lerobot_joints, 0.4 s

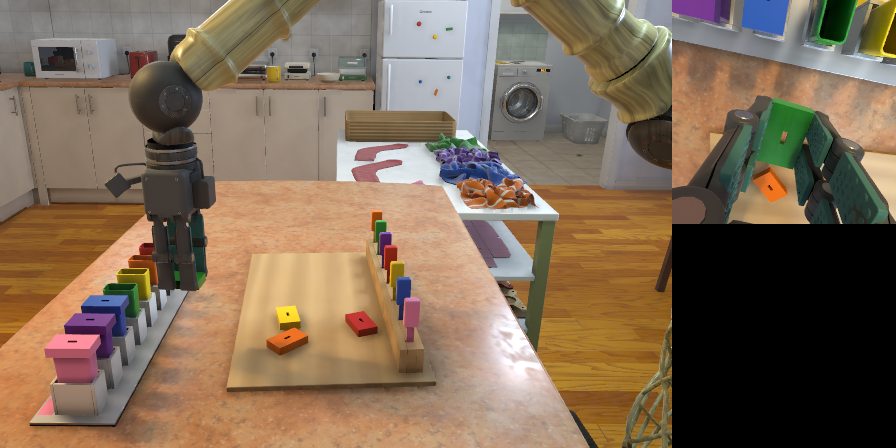R joints 139 27 -7 83 -19 -53 35, 792 -554 126, 0 1 -100, -73 -69 0, 30. Torso joints 650. Base. Camera 1112 126 454, -62 -71 -34, -75 66 1
{"j1.pos": 138.8, "j2.pos": 27.2, "j3.pos": -6.6, "j4.pos": 82.8, "j5.pos": -19.2, "j6.pos": -53.1, "j7.pos": 34.9, "grip.pos": 27, "t1.pos": 649.6, "forward.pos": 0.0, "left.pos": 0.0, "turn_left.pos": 0.0}

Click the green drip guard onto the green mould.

{"j1.pos": 131.4, "j2.pos": 30.3, "j3.pos": -3.4, "j4.pos": 64.7, "j5.pos": -18.8, "j6.pos": -63.1, "j7.pos": 25.5, "grip.pos": 0, "t1.pos": 649.5, "forward.pos": -0.1, "left.pos": 0.0, "turn_left.pos": 0.0}
